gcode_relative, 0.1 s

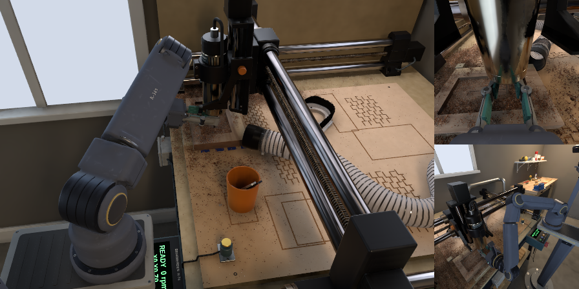R 364 431 51, 97 -4 -23, -4 -100 0, 29. Camera 238 -408 681, 12 75 -65, 99 -16 1

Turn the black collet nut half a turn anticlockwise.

G91 G1 X0.0 Y-0.2 Z-0.4 A0.0 B0.0 C-3.6 S23.5
